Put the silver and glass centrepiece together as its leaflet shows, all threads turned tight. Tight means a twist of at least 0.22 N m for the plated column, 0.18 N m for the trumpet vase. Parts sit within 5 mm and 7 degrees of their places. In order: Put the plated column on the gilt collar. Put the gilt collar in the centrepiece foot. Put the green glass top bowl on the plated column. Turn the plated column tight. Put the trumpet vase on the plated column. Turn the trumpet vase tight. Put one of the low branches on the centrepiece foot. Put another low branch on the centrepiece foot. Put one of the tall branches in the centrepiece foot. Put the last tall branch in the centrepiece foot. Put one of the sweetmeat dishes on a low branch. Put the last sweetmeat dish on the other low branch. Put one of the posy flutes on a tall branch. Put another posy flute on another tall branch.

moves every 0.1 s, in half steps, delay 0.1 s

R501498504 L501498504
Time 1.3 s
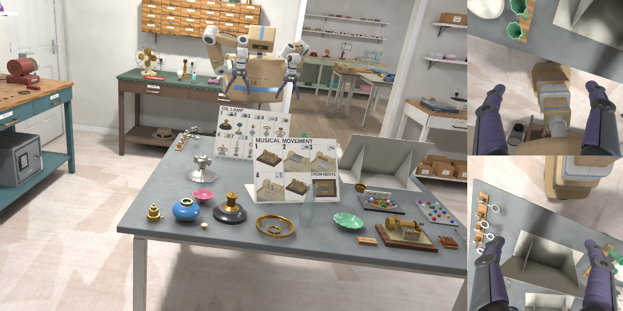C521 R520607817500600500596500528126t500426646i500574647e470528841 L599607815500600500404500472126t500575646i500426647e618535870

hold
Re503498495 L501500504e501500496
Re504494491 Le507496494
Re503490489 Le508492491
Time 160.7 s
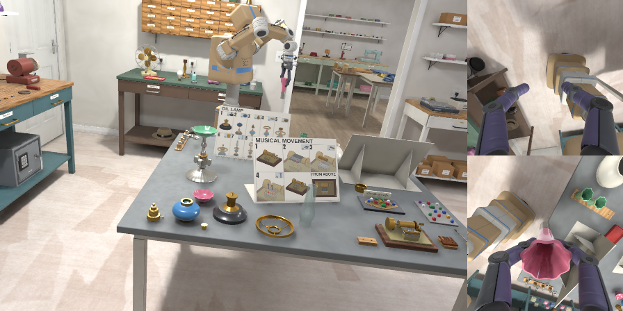C521 R590590831500600499535499406022t500481645i500520646e541508814 L606590958500600500472500404051t500535645i500466646e596507999

B423507507
B424506507
B423506507
B424507506
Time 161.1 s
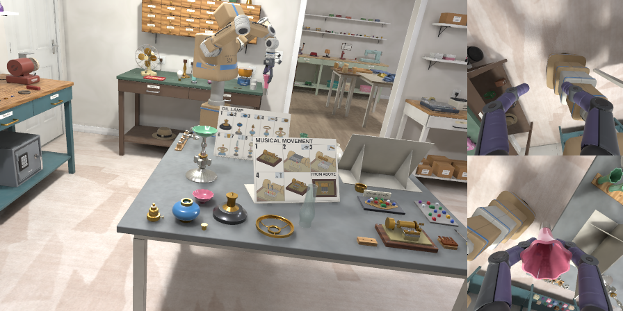C521 R563590847500600499537499407022t500481645i500520646e514508829 L577590975500600500474500403051t500535645i500466646e566507999

B426507506
B427507506
B428507506
B432506506
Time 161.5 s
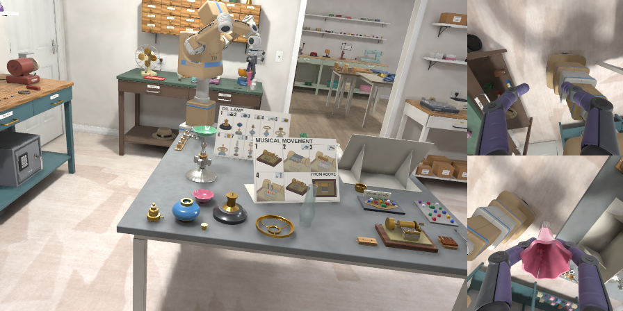C521 R536590862500600499538499408022t500481645i500520646e488508843 L548590990500600500476500403051t500535645i500466646e536507999

B434505506
B439505505
B442505505
B447505505
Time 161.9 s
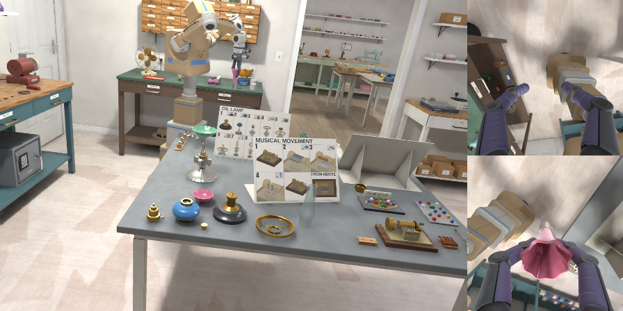C521 R513590874500600499540499408022t500481645i500520646e464508855 L522590999500600500477500403051t500535645i500466646e509507999

B450505504
B456504504
B461504503
B466503503
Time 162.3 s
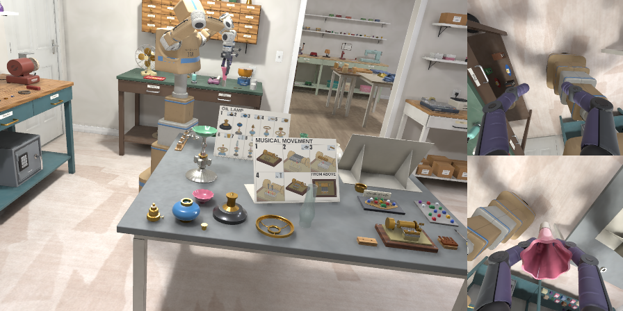C521 R495590884500600499541499409022t500481645i500520646e446508864 L503590999500600500479500402051t500535645i500466646e489507999

B472503502
B478502502
B484501502
B491501501
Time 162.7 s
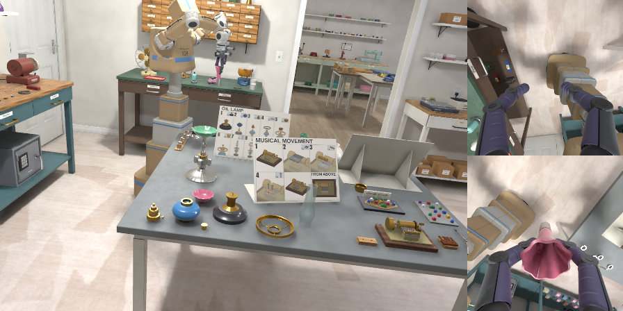C521 R486590888500600499542499409022t500481645i500520646e436509869 L493590999500600500479500402051t500535645i500466646e477507999

B496500500
B498497500
B497491500
B494485500
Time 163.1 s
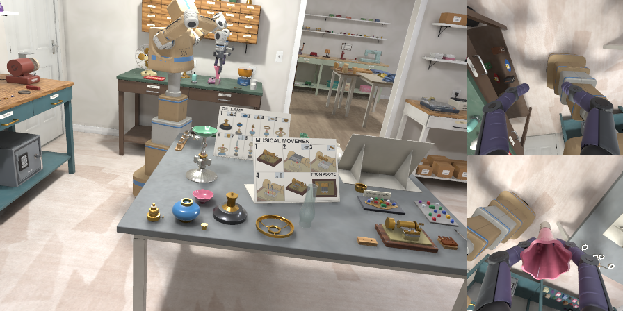C521 R484590889500600499542499409022t500481645i500520646e433509870 L491590999500600500479500402051t500535645i500466646e474507999

B491479500
B489473499
B486467499
B484462499
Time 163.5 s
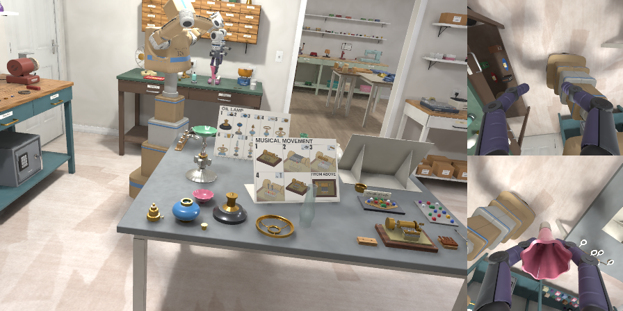C521 R477590880500600499542499409022t500481645i500520646e427508862 L484590999500600500479500402051t500535645i500466646e468506999

B482457499
B481453499
B478448499
B477446499
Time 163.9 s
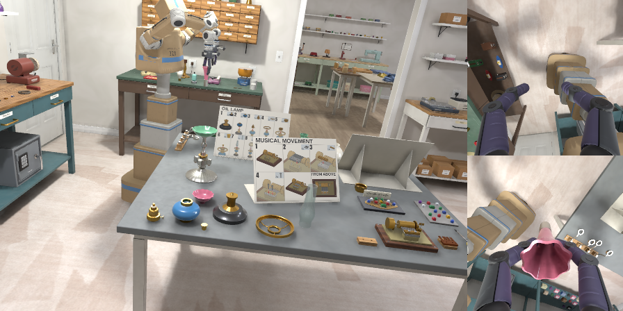C521 R464590865500600499541499409022t500481645i500520646e415508848 L471590993500600500479500402051t500535645i500466646e456507999

B476442499
B475441499
B474439499
B473437499
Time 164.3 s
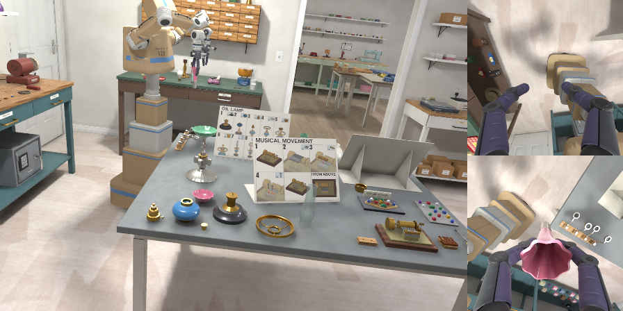C521 R447590845500600499541499409022t500481645i500520646e398508829 L455590973500600500479500402051t500535645i500466646e440507999

B474438499
B475439499
B474438499
B475441499
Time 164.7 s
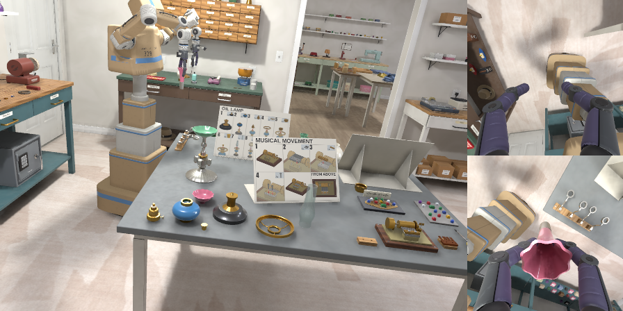C521 R428590823500600499541499409022t500481645i500520646e379508807 L436590951500600500479500402051t500535645i500466646e422507999

B476443499
B477446499
B479449499
B480452499
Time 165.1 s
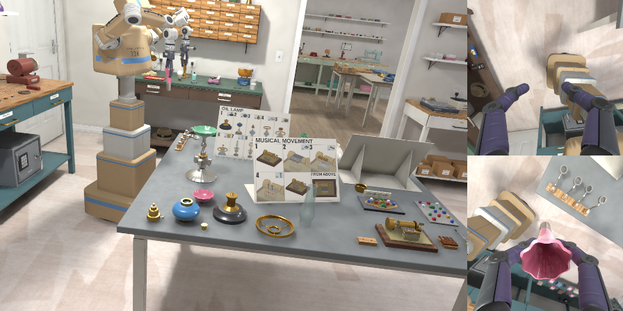C521 R411590803500600499541499409022t500481645i500520646e362508787 L419590931500600500478500402051t500535645i500466646e405507984

B482458499
B484462499
B486467500
B488472500
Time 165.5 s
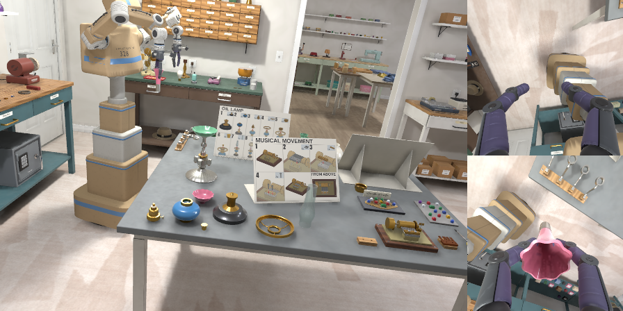C521 R399590788500600499540499408022t500481645i500520646e349508772 L407590916500600500478501402051t500535645i500466646e392507968

B491479500
B494485500
B496491500
B499496500
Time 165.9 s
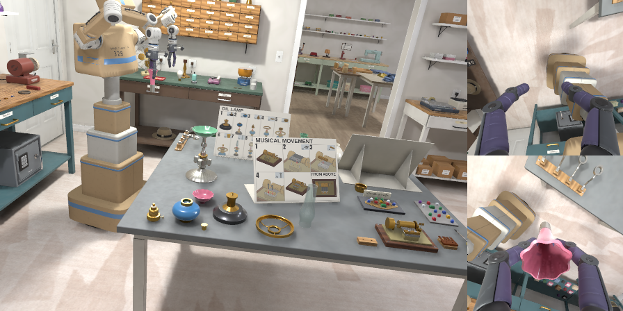C521 R393590781500600499540499409022t500481645i500520646e342508764 L401590909500600500478501402051t500535645i500466646e385507960

B503496500
B508492501
B512486502
B517480504
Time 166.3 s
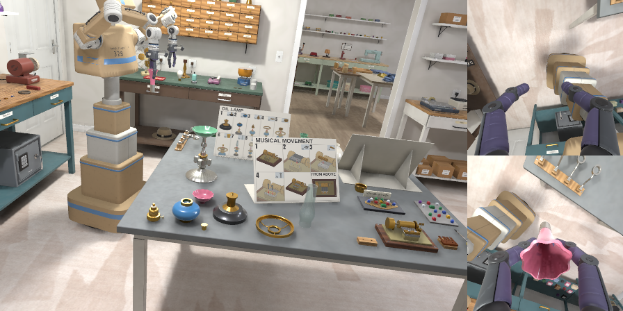C521 R394590779500600499541499409022t500481645i500520646e342508761 L402590907500600500478500402051t500535645i500466646e386507958

B521475505
B525470505
B529465506
B533460507
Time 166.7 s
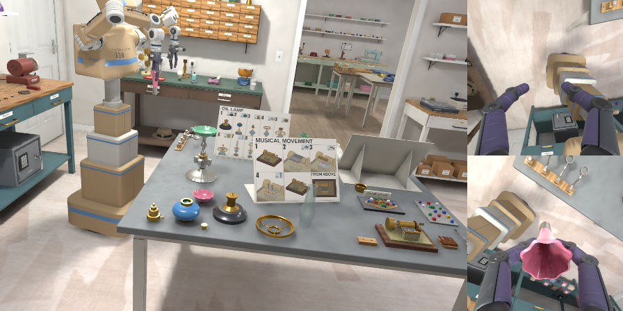C521 R400590766500600499542499409022t500481645i500520646e348509749 L407590894500600500479500402051t500535645i500466646e389507946

B537456507
B540452507
B542449508
B544447509
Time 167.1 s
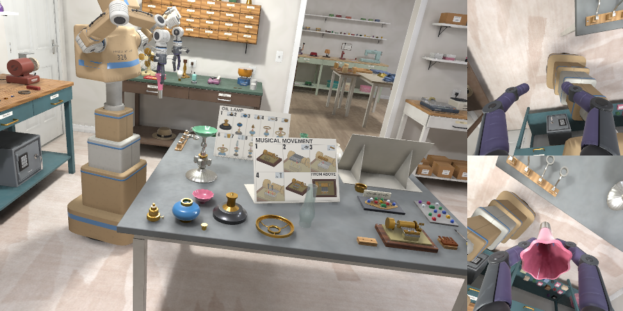C521 R412590746500600499544499410022t500481645i500520646e359508729 L416590874500600500482500402051t500535645i500466646e396507926

B547444510
B547444510
B548443510
B548443509
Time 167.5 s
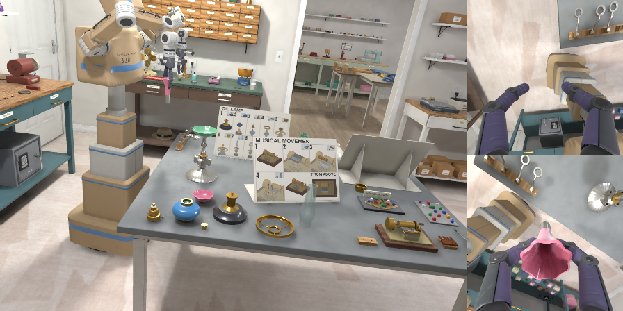C521 R426590721500600499546499411022t500481645i500520646e374508703 L426590849500600500484500401051t500535645i500466646e405507901

B547444509
B548443509
B545446509
B543448509
